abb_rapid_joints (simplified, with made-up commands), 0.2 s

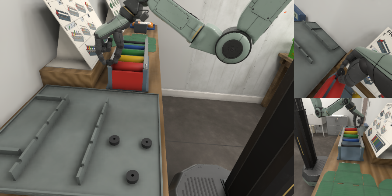R joints 25 13 102 21 -85 -32, 610 -146 992, 0 0 -100, 98 19 0, 11, tips 14 34 149, 25 76 150, 8 54 84, -13 50 75. Torso joints 781. Base. Camera 485 516 1268, -4 -83 -55, -100 0 8
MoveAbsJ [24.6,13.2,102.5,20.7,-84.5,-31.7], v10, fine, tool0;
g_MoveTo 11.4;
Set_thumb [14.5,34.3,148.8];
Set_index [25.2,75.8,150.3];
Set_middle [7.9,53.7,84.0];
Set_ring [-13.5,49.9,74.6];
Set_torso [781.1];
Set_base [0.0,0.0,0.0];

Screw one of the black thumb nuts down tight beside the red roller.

MoveAbsJ [24.6,13.1,102.6,20.6,-84.6,-31.7], v10, fine, tool0;
g_MoveTo 0.0;
Set_thumb [21.7,41.5,146.8];
Set_index [21.7,68.7,148.3];
Set_middle [7.9,53.6,83.6];
Set_ring [-13.4,49.9,73.9];
